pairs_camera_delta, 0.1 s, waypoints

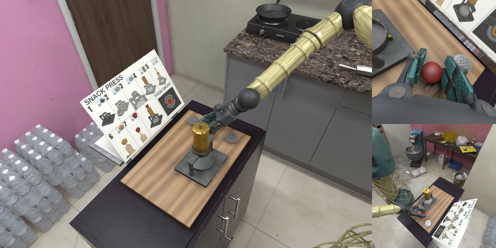R 81 17 1128, -73 51 46, -6 -72 69, 41. Camera 901, -5 -69 -72

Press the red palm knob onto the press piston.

position x=-1 y=-12 z=-14 rotation rx=+0.1 ry=+0.0 rz=+0.0 grip=-14
